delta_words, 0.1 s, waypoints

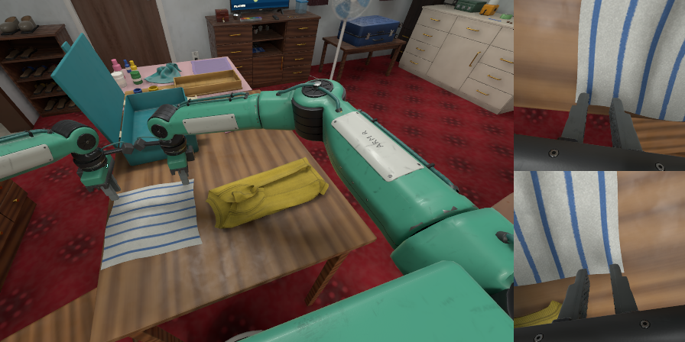R -230 524 477, -1 100 0, -28 0 96, 24. L -433 530 420, -1 100 -1, 27 -1 -96, 24. Base. Head -18 46. Camera 569, 0 72 70, 100 0 0

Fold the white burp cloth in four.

R down 8 away 2 L left 2 down 6 away 1 B500500500
